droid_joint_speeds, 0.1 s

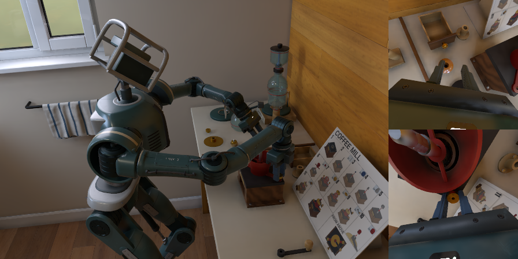R joints 84 1 -75 51 -104 97 -95, 572 -2 118, 1 0 -100, 59 81 1, 26. L joints 53 67 -56 118 -120 60 29, 511 255 113, 59 -24 -77, -37 -93 1, 40. Torso joints 344. Base. Camera 485 -1078 933, -17 85 -50, 98 17 -6

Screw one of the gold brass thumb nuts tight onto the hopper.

[-0.03, 0.01, 0.05, 0.07, -0.10, 0.02, 2.03, 0.86, 0.00, 0.00, 0.00, 0.00, 0.00, 0.00, 0.00, 0.63, 0.000, 0.000, 0.000, 0.00]
